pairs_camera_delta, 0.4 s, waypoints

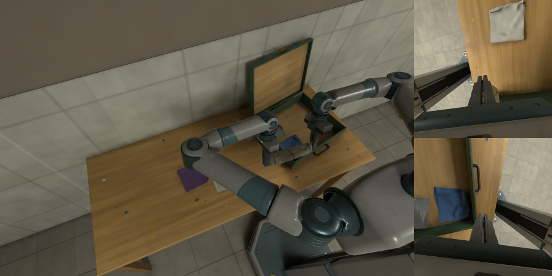R 542 36 1118, 15 75 64, 32 57 -75, 4. L 289 123 1074, 15 75 64, -33 -57 75, 4. Base. Camera 1168, -4 -54 -84

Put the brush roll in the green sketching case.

R: position x=+0 y=+0 z=-1 grip=+1 | L: position x=+0 y=+0 z=+0 grip=+2 | base forward=+1 left=-7 turn_left=+0.0
